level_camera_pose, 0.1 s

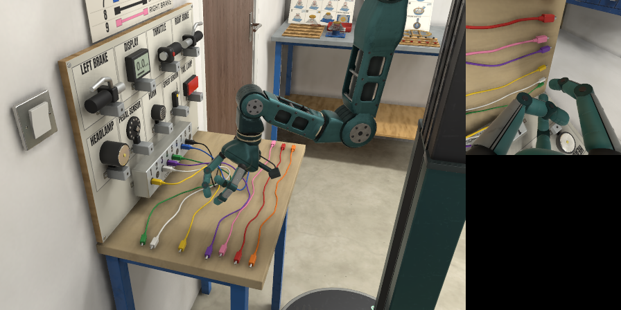R -41 580 814, -52 73 -44, -53 -68 -50, 29, tips 0 29 107, 17 10 152, -17 10 153. Base. Camera 1511, 0 50 87, 100 0 0
R490645453448573456447432450029t500500500i500500500m500500500 B500500500

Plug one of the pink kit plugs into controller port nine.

R493648447457575449454434441029i501501499m500500499
